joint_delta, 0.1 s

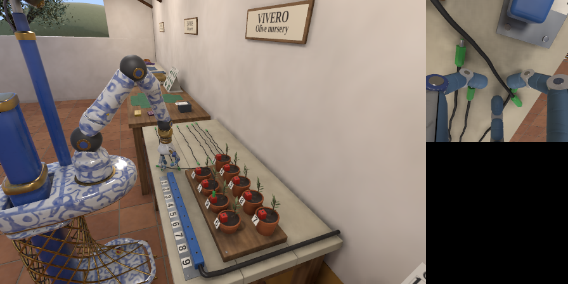R joints 12 33 29 129 -35 26 -114, 395 82 18, -2 0 -100, -93 36 2, 30, tips 0 -23 132, 20 12 133, -20 12 133. Torso joints 522. Base. Camera 143 -928 680, 41 79 -45, 89 -45 3

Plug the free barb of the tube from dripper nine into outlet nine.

R480517475499479479519499t500500500i500500500m500500500 B500500500
